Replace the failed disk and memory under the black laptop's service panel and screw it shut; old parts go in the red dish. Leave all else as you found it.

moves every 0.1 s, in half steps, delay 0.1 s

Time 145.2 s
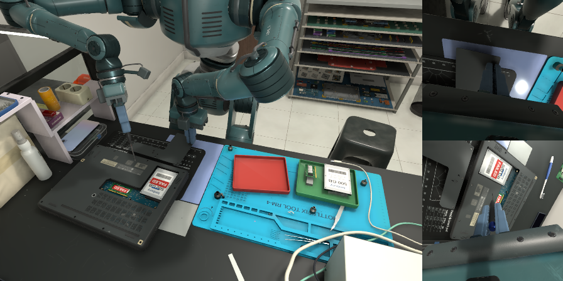C543 R438618387513591461528459413010e366553444 L479655415501600501593500463004e524567365

L500516500499500501500
L500510500
L500508500
hold
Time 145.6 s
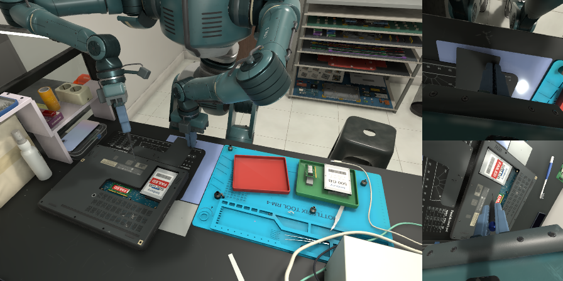C543 R438618387513591461528459413010e366553444 L479658415500600499593500463004e523567365

hold
L500508500503500500512
hold
hold
hold
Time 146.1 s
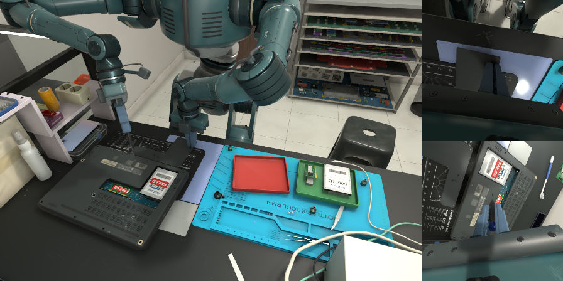C543 R438618387513591461528459413010e366553444 L479658415499600500593501463004e523568365

hold
hold
L507504496
L507496496
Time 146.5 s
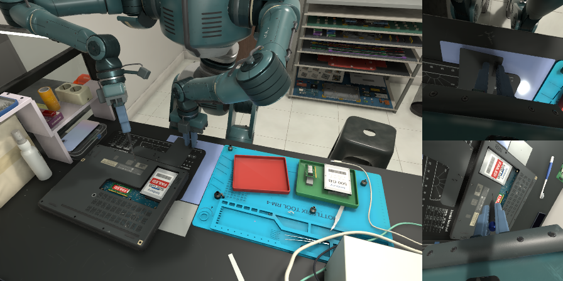C543 R438618387513591461528459413010e366553444 L478658415499600500593501462016e523568365

L502482485
L493466466
L489460440
L485464414500496500500
